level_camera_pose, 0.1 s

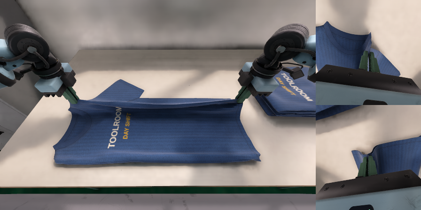R 312 350 304, 0 100 0, -1 0 -100, 4. L -315 349 300, 0 100 -1, -1 1 100, 6. Base. Head 0 52. Camera 1228, 0 79 62, 100 0 0
R578587326500600500499500400004 L421587325500600499499501600006 B500500500 E500500

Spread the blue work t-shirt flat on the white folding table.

R578583322500600500500500400001 L421583321500600499499501600007
